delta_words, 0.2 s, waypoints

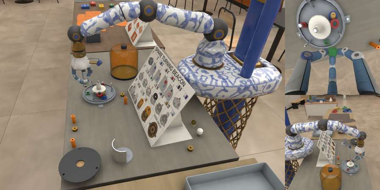R -272 617 910, 1 100 -1, -55 0 -84, 13, tips 0 -18 146, 16 10 146, -6 3 140. Base. Camera 722, 2 60 80, 100 -4 0

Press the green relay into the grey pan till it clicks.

R left 4 down 34 away 20 ccw 16 close 13t500511495i489487492m501499499 B500501500
